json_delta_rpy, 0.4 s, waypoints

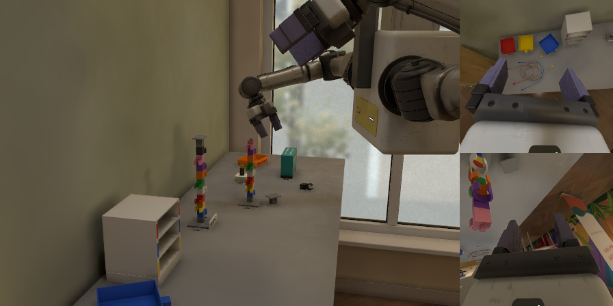R 288 -528 272, -45 20 -87, -77 -57 27, 60. L 325 388 607, 76 -16 -63, -40 -88 -26, 94. Base. Camera 419 1217 643, 1 -97 -25, -100 -1 0

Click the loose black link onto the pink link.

{"right": {"position": {"x": -54.2, "y": -34.6, "z": -30.0}, "rotation": {"roll": -21.0, "pitch": -11.3, "yaw": -9.9}}, "left": {"position": {"x": 0.0, "y": 0.1, "z": 0.0}}, "base": {"forward": 0.1, "left": 0.2, "turn_left": 0.0}}
